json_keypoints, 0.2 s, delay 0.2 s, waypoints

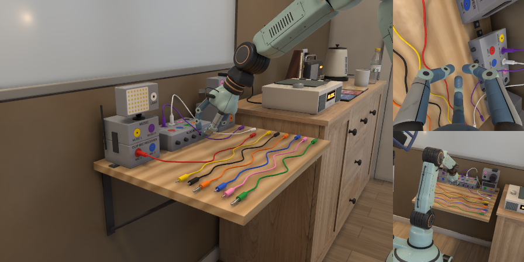R 563 7 82, 52 12 -84, 60 -76 26, 18, tips 0 -17 147, 15 8 147, -15 8 146. Base. Camera 17 776 348, 58 -77 -28, -80 -60 0
{"arm": {"points": [499.9, -7.5, 183.2, 551.1, 21.5, 76.8, 574.0, -7.7, 86.8], "thumb": [0.0, -17.5, 147.0], "index": [14.9, 8.5, 146.9], "middle": [-14.8, 8.4, 146.5]}, "base": [0.0, 0.0, 0.000]}

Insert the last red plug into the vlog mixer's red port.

{"arm": {"points": [503.8, -23.0, 187.9, 544.7, -5.3, 74.8, 575.0, -24.8, 89.4], "thumb": [0.0, -17.4, 145.9], "index": [14.6, 8.4, 146.8], "middle": [-15.7, 8.8, 147.2]}, "base": [-0.3, 0.1, 0.000]}
